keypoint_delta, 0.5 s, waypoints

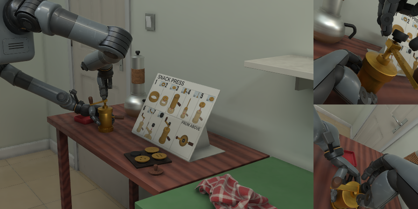R -239 449 1790, 4 100 0, -11 0 99, 33, tips 16 22 123, 26 72 125, 6 71 125, -13 40 66. L -236 574 1796, 54 47 -69, -79 0 -62, 49, tips 17 -13 124, 26 -79 125, 6 -80 125, -14 -43 57. Base. Camera 616, 0 27 96, 100 0 0

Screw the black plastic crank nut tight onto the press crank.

R506498499531500518456499488t500500500i500500500m500500500r500500500 L500500500512500509489500491t504457487i498523495m500523494r500500500 B500500500
